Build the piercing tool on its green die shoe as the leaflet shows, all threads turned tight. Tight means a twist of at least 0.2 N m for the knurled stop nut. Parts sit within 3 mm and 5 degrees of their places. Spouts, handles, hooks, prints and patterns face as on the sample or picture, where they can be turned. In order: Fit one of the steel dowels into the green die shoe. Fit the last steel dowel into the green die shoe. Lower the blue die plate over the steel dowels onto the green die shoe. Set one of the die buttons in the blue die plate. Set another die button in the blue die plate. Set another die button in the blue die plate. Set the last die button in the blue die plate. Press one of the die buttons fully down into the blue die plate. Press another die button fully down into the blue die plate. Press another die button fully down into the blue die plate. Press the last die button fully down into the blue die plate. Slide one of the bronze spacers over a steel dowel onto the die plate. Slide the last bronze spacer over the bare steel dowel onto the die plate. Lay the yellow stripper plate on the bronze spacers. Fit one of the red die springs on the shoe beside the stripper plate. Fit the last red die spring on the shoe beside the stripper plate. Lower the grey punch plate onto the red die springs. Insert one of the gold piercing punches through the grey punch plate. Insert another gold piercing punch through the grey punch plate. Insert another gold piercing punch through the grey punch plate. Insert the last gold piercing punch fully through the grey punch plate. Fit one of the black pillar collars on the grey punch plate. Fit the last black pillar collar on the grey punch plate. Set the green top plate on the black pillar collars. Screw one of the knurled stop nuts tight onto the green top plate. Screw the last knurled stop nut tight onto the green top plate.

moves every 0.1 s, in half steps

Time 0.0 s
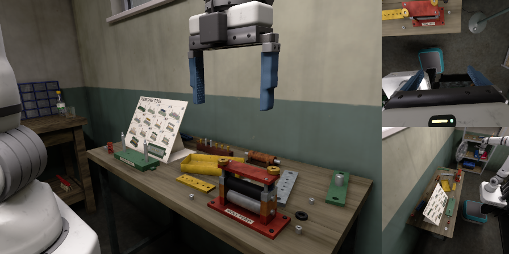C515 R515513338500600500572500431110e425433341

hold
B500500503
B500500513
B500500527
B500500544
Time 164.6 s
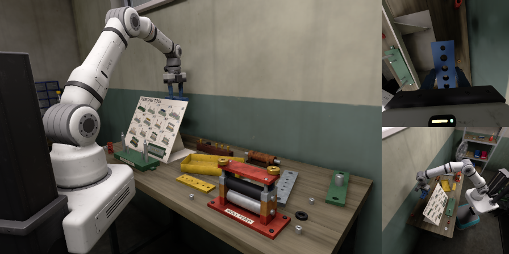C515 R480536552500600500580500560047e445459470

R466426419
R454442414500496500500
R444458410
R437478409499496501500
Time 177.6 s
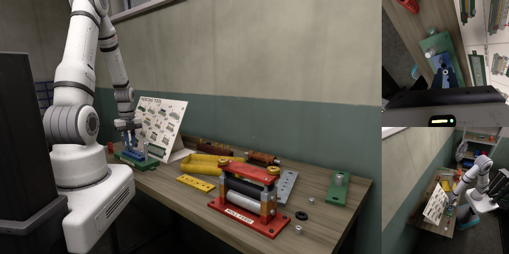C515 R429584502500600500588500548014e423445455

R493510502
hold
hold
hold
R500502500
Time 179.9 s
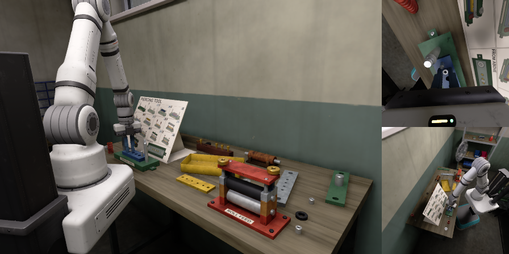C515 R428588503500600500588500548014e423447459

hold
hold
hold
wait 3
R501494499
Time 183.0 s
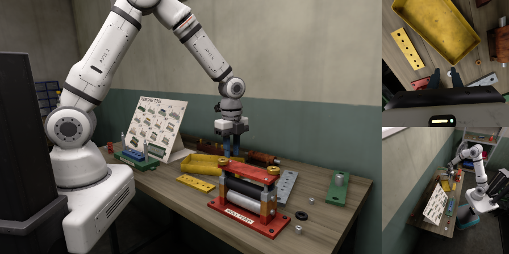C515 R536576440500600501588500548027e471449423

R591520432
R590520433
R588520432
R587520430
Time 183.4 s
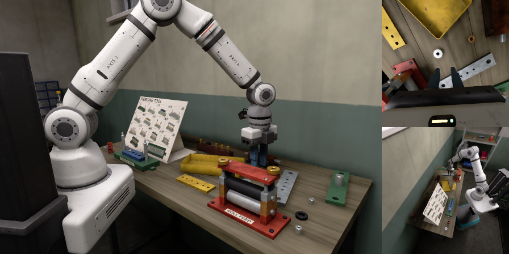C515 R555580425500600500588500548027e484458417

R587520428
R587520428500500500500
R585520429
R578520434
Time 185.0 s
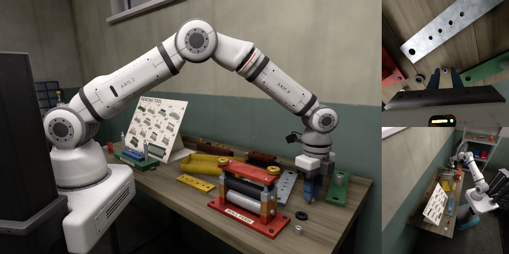C515 R583594400500600500588500548027e506484403

R499518501
hold
R500500500
hold
R500500500500500500473
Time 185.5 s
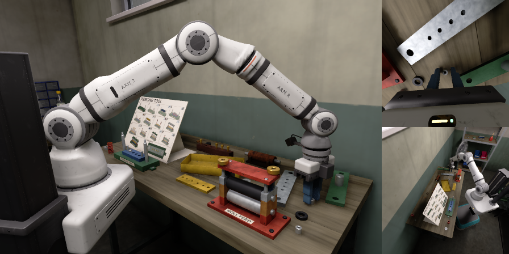C515 R583596400500600500588500548027e506485403

hold
hold
hold
hold
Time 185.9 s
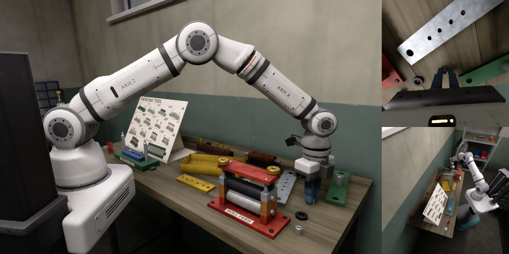C515 R583596400500600500587500548014e506485403

hold
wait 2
R496478502
R489456509
R468444528
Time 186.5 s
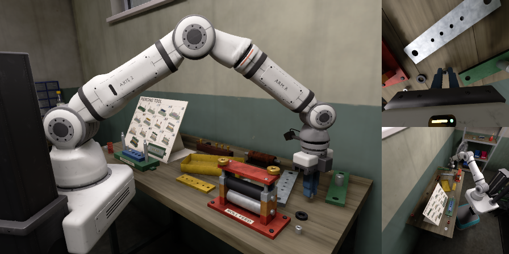C515 R582590402500600500587500548014e504482404

R445446547
R429454559
R420466565
R416476567
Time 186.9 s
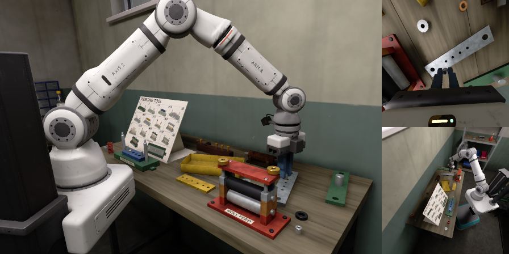C515 R566581415501600500588499548014e494467410

R418480568
R416484569
R415486568
R413484567
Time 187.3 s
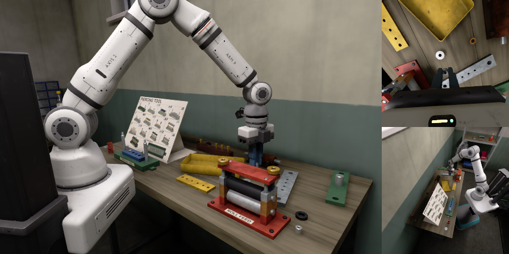C515 R548578429501600500588499548014e482457417

R416482567
R416484567
R415484565
R415482565
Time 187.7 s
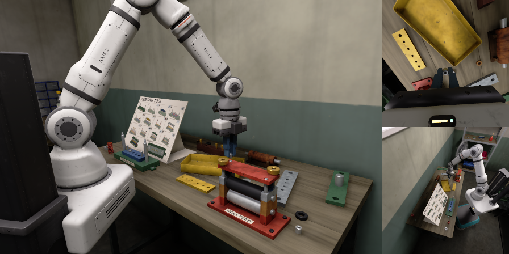C515 R530574444500600500588500548014e470449423

R415482565
R413484564
R413484564
R412484563
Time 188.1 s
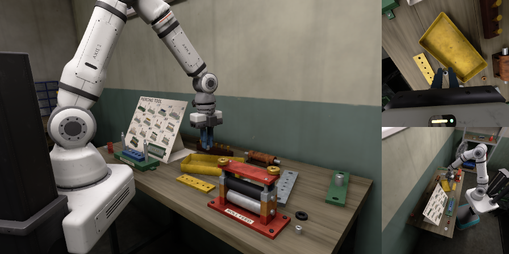C515 R511571458500600500588500548014e458443428

R412486563
R410488561
R410490561
R409494560
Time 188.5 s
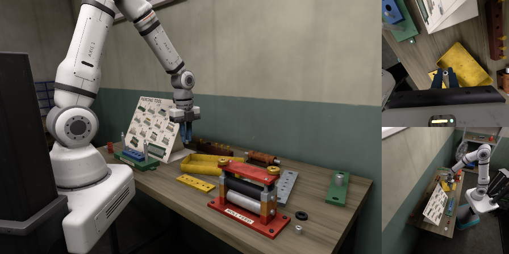C515 R491569471500600500588500548014e447440431

R407498558
R407502556
R406506554
R406512551
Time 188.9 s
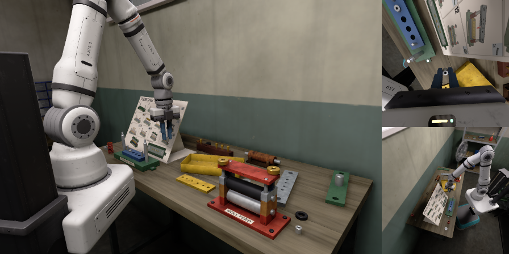C515 R471570482500600500588500548014e438438434

R404518550500500500500
R403524546
R404528544
R407534542
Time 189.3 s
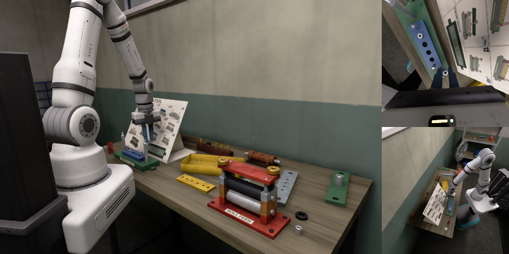C515 R450575492501600500588499548014e432439441

R408536537
R419536531
R434532524
R458528516
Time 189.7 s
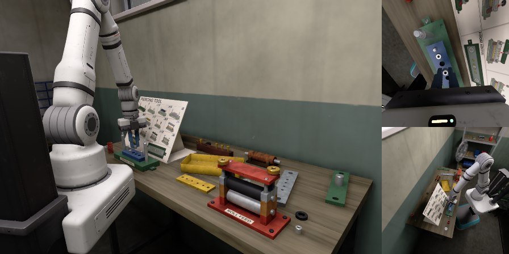C515 R434582498500600500588500548014e426443451

R478522509
R492512503
hold
hold
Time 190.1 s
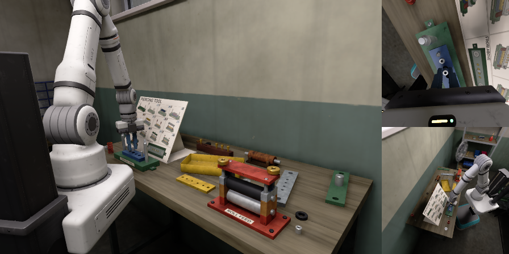C515 R432584498500600500588500548014e425444454

hold
R500502500
R500504500
R500508500
R500512500
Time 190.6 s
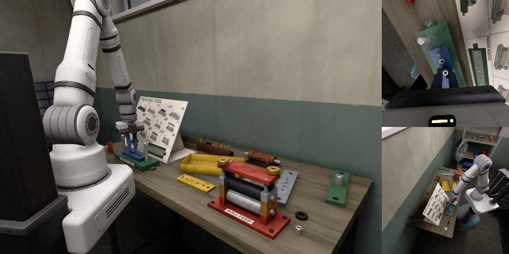C515 R432585498500600500588500548014e425445455

R500514500
R500514500
R500516500
R500520500
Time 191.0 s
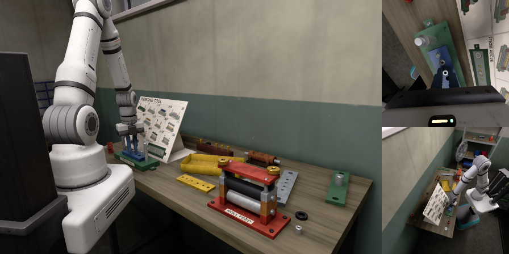C515 R432588498500600501588500548014e426446457

R500518500
R500518500
R500520500
R500518500
R500510500
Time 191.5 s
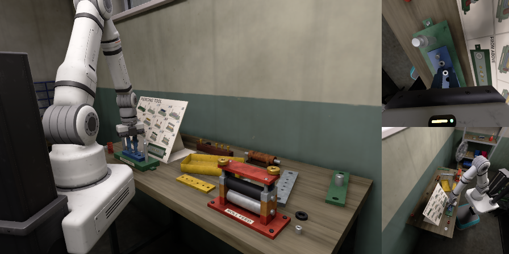C515 R432588498500600501588500548014e426446458

R501500499
R501498499
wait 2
R500500500500500500500
hold
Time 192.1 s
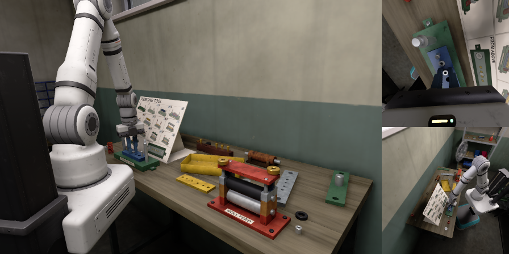C515 R432588498500600500588500548014e426446457

hold
hold
R500500500500500500513
hold
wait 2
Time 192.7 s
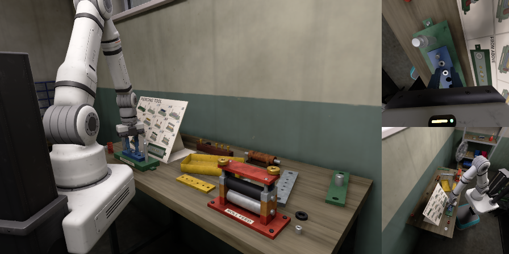C515 R432588498500600500588500548027e426446458

hold
hold
R501492499
R504474498
R515454498
